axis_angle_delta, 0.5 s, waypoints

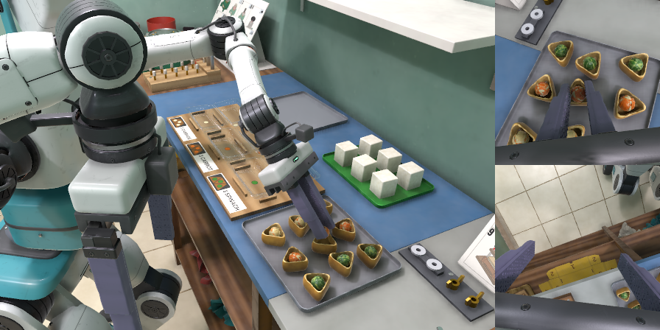R 342 -376 261, 0 0 -100, 0 100 0, 128. L 578 -60 61, 52 -30 -80, -51 -86 0, 23. Base. Camera 485 -688 616, -8 83 -55, 100 8 -1

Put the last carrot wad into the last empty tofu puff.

right position: -0.1 0.0 0.0
left position: 0.4 -0.3 -0.9; rotation: -0.82 -0.56 -0.07 0.6; gripper: 5.0
base: -0.1 0.0 0.0
